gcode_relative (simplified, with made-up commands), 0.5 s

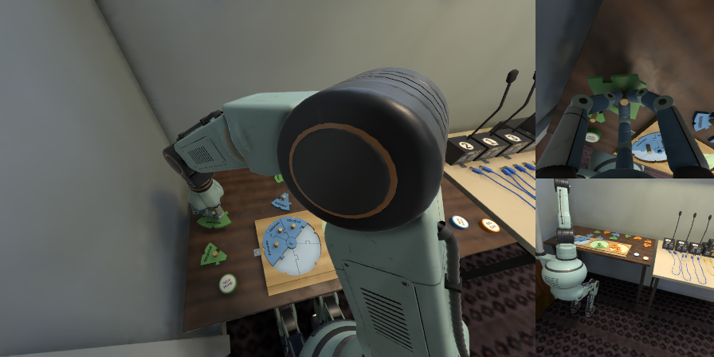R 388 298 853, 1 0 -100, 8 -100 0, 7, tips 0 -12 145, 10 5 146, -10 5 146. Base. Head -13 50. Camera 65 193 1367, 63 -14 -76, -22 -98 0

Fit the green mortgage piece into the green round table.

G91 G1 X-14.2 Y-75.8 Z7.3 A-0.1 B0.3 C27.0 S0.0
